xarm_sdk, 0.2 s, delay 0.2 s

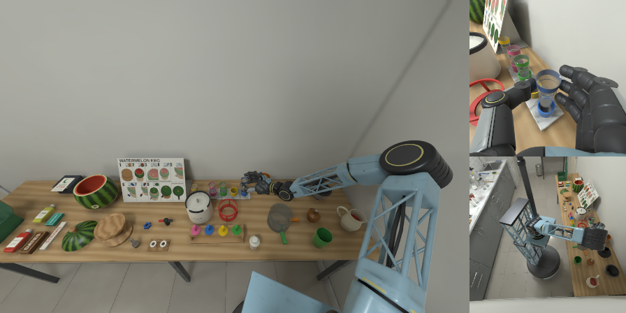R 648 410 147, 23 89 -39, 97 -24 3, 38, tips 0 -32 176, 30 29 178, 0 30 178, -30 26 178. Base. Head 22 41. Camera 19 235 933, 70 28 -66, 37 -93 0
arm.set_servo_cartesian([647.7, 410.1, 146.7, 176.2, -66.8, 79.9])
arm.set_gripper_position(215)
arm.move_thumb(0.0, -31.5, 176.1)
arm.move_index(30.3, 29.2, 177.7)
arm.move_middle(0.0, 30.3, 178.5)
arm.move_ring(-30.3, 26.1, 177.5)
base.move(0.0, 0.0, 0.0)
head.move(21.9, 41.3)

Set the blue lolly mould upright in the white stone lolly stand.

arm.set_servo_cartesian([648.0, 408.4, 143.7, 176.0, -66.8, 80.0])
arm.set_gripper_position(132)
arm.move_thumb(0.0, -27.4, 175.2)
arm.move_index(30.3, 30.2, 177.7)
arm.move_middle(0.0, 23.8, 176.8)
arm.move_ring(-30.3, 25.2, 177.5)
base.move(0.1, 0.0, 0.0)
